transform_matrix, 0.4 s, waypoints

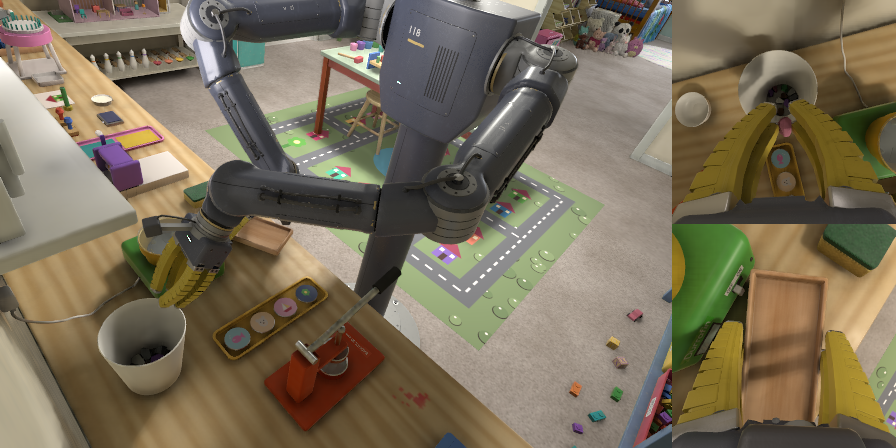R 499 -223 788, 19 -45 -87, -93 -38 0, 95. L 807 -6 932, 55 -12 -83, -20 -98 1, 15. Camera 1007 461 1542, -62 -44 -65, -67 73 15
right matrix: 0.330 -0.925 0.187 0.499 -0.807 -0.379 -0.452 -0.223 0.489 -0.002 -0.872 0.788; gripper: 0.095
left matrix: 0.811 -0.202 0.549 0.807 -0.163 -0.979 -0.119 -0.006 0.562 0.007 -0.827 0.932; gripper: 0.015

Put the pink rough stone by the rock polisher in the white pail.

right matrix: 0.330 -0.925 0.186 0.499 -0.808 -0.379 -0.451 -0.223 0.488 -0.002 -0.873 0.788; gripper: 0.084
left matrix: 0.792 -0.208 0.574 0.865 -0.166 -0.978 -0.125 -0.006 0.587 0.004 -0.810 0.873; gripper: 0.010
